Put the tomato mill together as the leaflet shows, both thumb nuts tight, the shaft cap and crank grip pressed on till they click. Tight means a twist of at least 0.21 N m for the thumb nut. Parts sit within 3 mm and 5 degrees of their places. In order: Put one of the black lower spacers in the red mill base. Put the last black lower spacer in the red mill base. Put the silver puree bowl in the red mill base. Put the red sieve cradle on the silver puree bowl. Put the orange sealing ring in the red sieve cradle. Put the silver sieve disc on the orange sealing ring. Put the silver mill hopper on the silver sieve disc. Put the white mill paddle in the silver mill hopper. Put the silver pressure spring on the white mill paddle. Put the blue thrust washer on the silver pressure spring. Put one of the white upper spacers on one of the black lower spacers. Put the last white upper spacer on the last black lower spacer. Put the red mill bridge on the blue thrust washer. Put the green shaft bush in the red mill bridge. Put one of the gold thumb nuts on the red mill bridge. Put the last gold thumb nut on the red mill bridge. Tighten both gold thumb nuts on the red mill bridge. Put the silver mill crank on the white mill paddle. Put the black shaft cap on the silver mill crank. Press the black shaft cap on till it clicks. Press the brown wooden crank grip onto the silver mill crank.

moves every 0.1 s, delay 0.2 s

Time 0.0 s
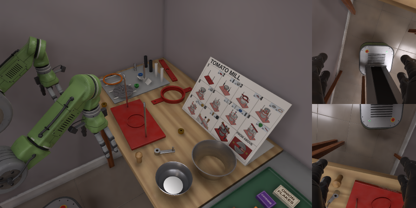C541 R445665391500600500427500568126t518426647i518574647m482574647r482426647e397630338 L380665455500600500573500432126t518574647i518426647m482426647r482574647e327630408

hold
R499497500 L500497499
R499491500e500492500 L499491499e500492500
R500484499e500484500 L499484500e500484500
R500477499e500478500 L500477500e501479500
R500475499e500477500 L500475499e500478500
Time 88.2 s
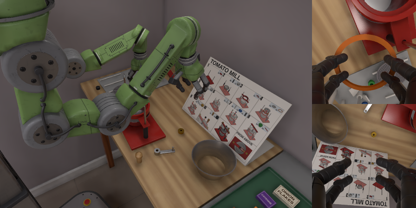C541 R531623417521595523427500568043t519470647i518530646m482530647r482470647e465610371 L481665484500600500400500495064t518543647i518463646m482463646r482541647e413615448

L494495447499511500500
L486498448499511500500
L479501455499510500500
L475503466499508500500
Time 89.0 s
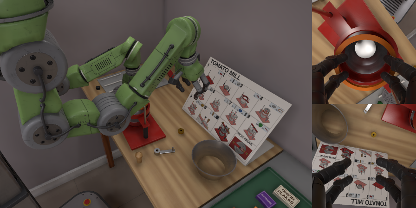C541 R531623417521595523427500568043t519470647i518530646m482530647r482470647e465610371 L474663448500600500402500522063t518542647i518463646m482463646r482541647e403622431

hold
hold
hold
Lt508543490
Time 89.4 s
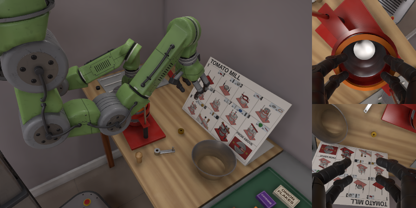C541 R531623417521595523427500568043t519470647i518530646m482530647r482470647e465610371 L474664448500600500402500522063t518542647i518463646m482463646r482541647e402623430

hold
L497500500
hold
L498499500
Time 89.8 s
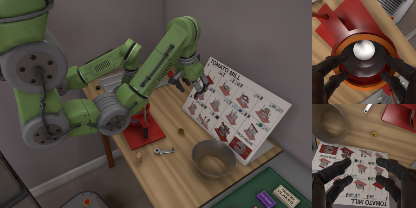C541 R531623417521595523427500568043t519470647i518530646m482530647r482470647e465610371 L473664448500600500402500522063t518542647i518463646m482463646r482541647e402623430

hold
hold
Lt509543490
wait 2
L500503500500501499500
L501506500
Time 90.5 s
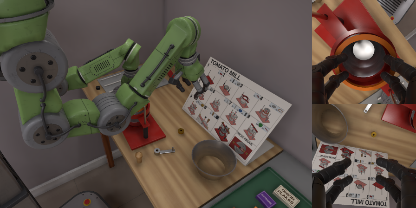C541 R531623417521595523427500568043t519470647i518530646m482530647r482470647e465610371 L473664448500600500402500522063t518542647i518463647m482463646r482541647e401623430

L500507500501500499500
L499506500
L498506500
L498506500t510543490
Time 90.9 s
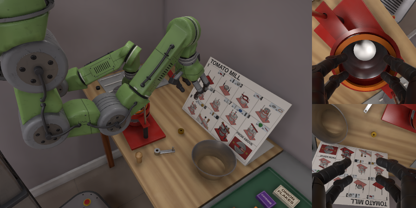C541 R531623417521595523427500568043t519470647i518530646m482530647r482470647e465610371 L474667448501600501403501523063t518542647i518463646m482463646r482541647e401624430

L498506500
L499504500
L499503500
L499503500
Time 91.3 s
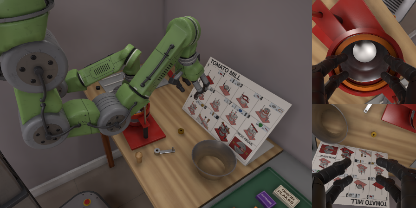C541 R531623417521595523427500568043t519470647i518530646m482530647r482470647e465610371 L474670448501600501403501523063t518542647i518463646m482463646r482541647e400625430

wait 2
L498500500
Lt508537493i500466496m500466496r500532495
Lt502512500i500497501m500497501r500502500
Lt501501500i500509501m500509501r500491500
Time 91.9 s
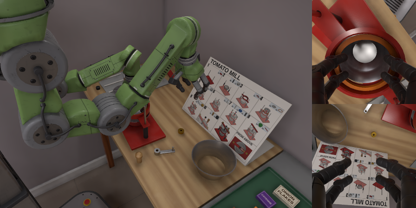C541 R531623417521595523427500568043t519470647i518530646m482530647r482470647e465610371 L474671448501600501403501523063t518542647i518463646m482463646r482541647e400626430

L500490502t499497500i500511500m500511500r500489500
L501476504500501500500t499494500i500512500m500512500r500488500
L509473517500504500500t499490500i500506500m500506500r500488500
L518483533500507501500t500488500i500505500m500504500r500494500
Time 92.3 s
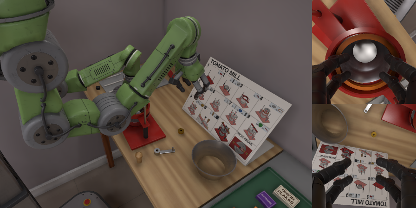C541 R531623417521595523427500568043t519470647i518530646m482530647r482470647e465610371 L474670449501600501403501523058t519543647i518469647m482470647r482535647e401625430

L523492544500509501500t500488500r500494500
L522498548500510500500t500491499i500502499r500498499
L515505550500510499500i500510497m500510497r500488497
L506511550500509499500t500497500i500501500m500501500r500498500
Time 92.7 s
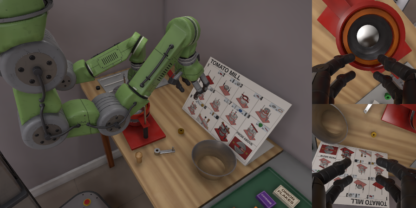C541 R531623417522595523427500568043t519470647i518530646m482530647r482470647e465610371 L481662461500600500405500531036t518529647i518477647m482477647r482525647e410618436

L495514549500509499500t500498500i500503500m500503499r500497500
L486514548500510499500t500501500i500496501m500496501r500503501
L477515545501510499500t500498500
L471516542501509499500
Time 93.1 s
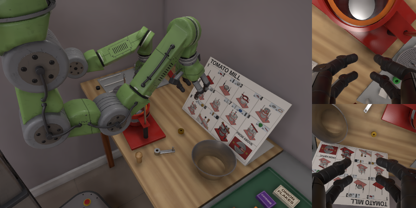C541 R531623417521595523427500568043t519470647i518530646m482530647r482470647e465610371 L485666482500600499410500544027t518524646i518481646m482481646r482520646e416612447

L465517536501509500500
L460515532501509500500
L457515526500509500500
L458514521500509500500
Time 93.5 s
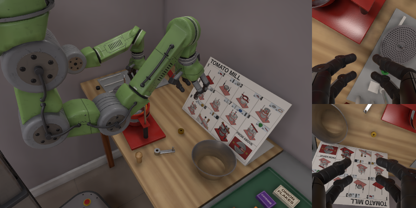C541 R531623417521595523427500568043t519470647i518530646m482530647r482470647e465610371 L474673500500600499418500557027t518522646i518478646m482479646r482521646e411614455

L464511515501507500500
L474507510501505500500
L485505505
L494502502500501501500
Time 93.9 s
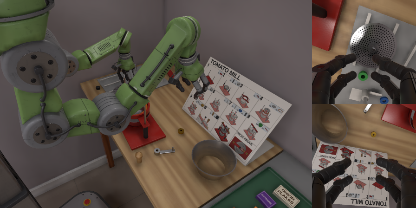C541 R531623417521595523427500568043t519470647i518530646m482530647r482470647e465610371 L457679510500600499425501566027t518522646i518478646m482478646r482521646e401619456

hold
hold
hold
hold
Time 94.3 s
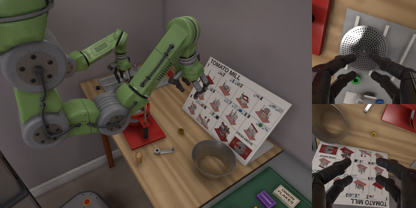C541 R531623417521595523427500568043t519470647i518530646m482530647r482470647e465610371 L453680511500600500427500568027t518522646i518478646m482478646r482521646e399620456

hold
L499499499
hold
L500499499
hold
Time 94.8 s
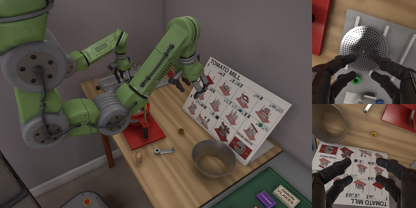C541 R531623417521595523427500568043t519470647i518530646m482530647r482470647e465610371 L453680511500600500427500568027t518522646i518478646m482478646r482521646e399620456

hold
L499509500
L499518501
L499521501
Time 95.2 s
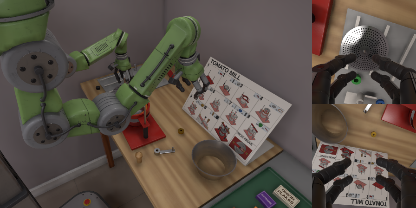C541 R531623417521595523427500568043t519470647i518530646m482530647r482470647e465610371 L453680511500600500427500568027t518522646i518478646m482478646r482521646e399620456

L499517501501500499500
L499512500
L499507499
L499503499
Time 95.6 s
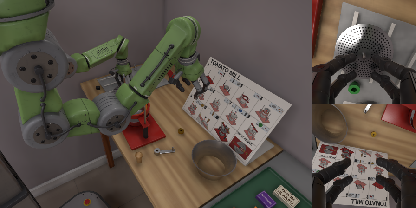C541 R531623417521595523427500568043t519470647i518530646m482530647r482470647e465610371 L453689512500600500427500568027t518522646i518478646m482478646r482521646e400621456

hold
hold
Lt500498500i500502500m500503500r500498500
Lt500496500i500504500m500505500r500496500
Lt500496500i500504500r500496500
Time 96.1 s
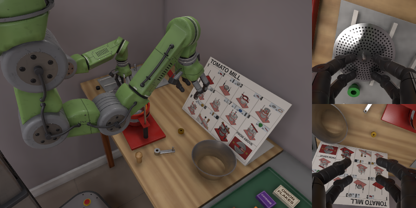C541 R531623417521595523427500568043t519470647i518530646m482530647r482470647e465610371 L453690512500600500427500568027t518522646i518478646m482478647r482521646e399621456

Lt500496500i500504500m500505500r500496500
Lt500496500i500504500m500505500r500496500
Lt500496500i500504500m500505500r500496500
Lt500496500i500504500m500505500r500495500
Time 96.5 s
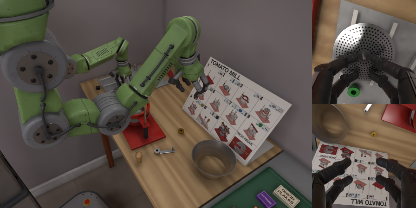C541 R531623417521595523427500568043t519470647i518530646m482530647r482470647e465610371 L453690512500600500427500568018t518517646i518483646m482484647r482517646e399621456

Lt500496500i500505500m500505500r500495500
Lt500496500i500505500m500505500r500495500
Lt500496500i500505500m500505500r500495500
Lt500501500i500505500m500505500r500495500
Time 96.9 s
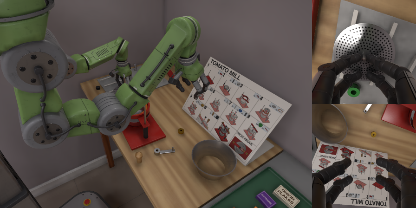C541 R531623417521595523427500568043t519470647i518530646m482530647r482470647e465610371 L453690512500600500427500568007t518511646i518488646m482490647r482512646e399621456

Lt500501500i500500499r500495500
Lt500496499i500506498m500505498r500496498
Lt500488495i500514493m500513492r500487493
Lt500483492i500522489m500522487r500479488
Lt500482491i500524487m500523486r500478487
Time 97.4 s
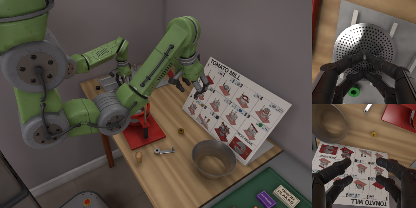C541 R531623417521595523427500568043t519470647i518530646m482530647r482470647e465610371 L453690512500600500427500568004t518511647i518490647m482494647r482507647e399621456

Lt500483492
Lt500484492m500522488
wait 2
L503486498
L509474496
L523470491
L534473485
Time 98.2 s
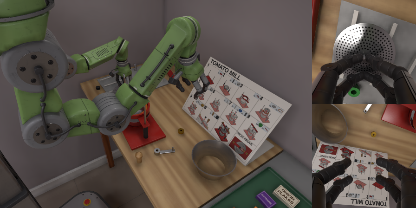C541 R531623417521595523427500568043t519470647i518530646m482530647r482470647e465610371 L454689511500600500427500568002t518509646i518491646m482496646r482506645e400621456

L540474481
L540475478
L538475474
L534475471
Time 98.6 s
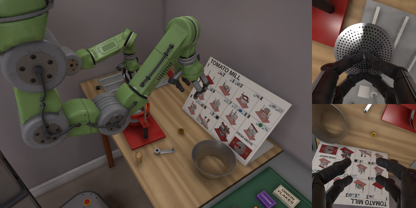C541 R531623417522595523427500568043t519470647i518530646m482530647r482470647e465610371 L467677506500600500427500568002t518509646i518491646m482496646r482506645e407616456

L528474466
L522475462
L515478457
L508483454
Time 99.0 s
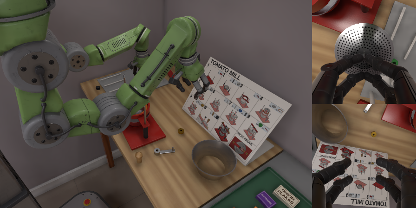C541 R531623417521595523427500568043t519470647i518530646m482530647r482470647e465610371 L482667494500600501427500568002t518509646i518491646m482496646r482506645e416610453

L497490452
L489494452
L482497453
L480497456
